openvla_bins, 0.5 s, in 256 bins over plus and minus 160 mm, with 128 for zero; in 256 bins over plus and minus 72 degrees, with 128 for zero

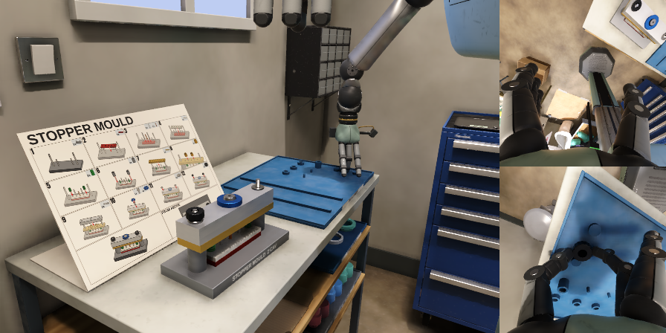R 316 1 1269, 0 96 27, -1 27 -96, 26, tips 0 -23 144, 23 92 138, 0 20 146, -23 92 138. L 45 -150 371, -1 95 31, 15 -30 94, 126, tips 0 76 145, 23 -74 147, 0 -74 147, -23 -74 147. Base. Camera 418, 1 -95 -31

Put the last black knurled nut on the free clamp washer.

127 110 121 128 127 128 21 128 128 128 128 124 131 128 128 128 128 123 130 128 128 128 128 128 128 255 128 128 128 128 128 128 128 128 128 128 128 128 128 128 128
